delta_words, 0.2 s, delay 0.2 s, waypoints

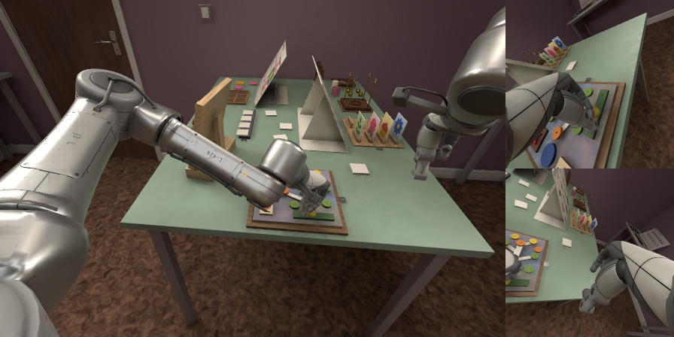R 322 284 376, 0 100 0, 55 0 84, 24, tips 15 23 122, 17 79 124, 6 47 80, -11 43 71. L 157 482 449, 1 100 0, -77 1 -64, 0, tips 19 -43 120, 20 -57 120, 7 -47 73, -10 -44 64. Base. Head 23 37. Camera 526, 0 61 80, 100 0 0

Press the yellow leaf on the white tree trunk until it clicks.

R right 1 away 1 tipaway 1 close 1t500501500i500499500m500500499r499500499 L left 33 up 22 away 12 tipleft 1t500498502i500501502m500500497r500500498 B500499500 E500500
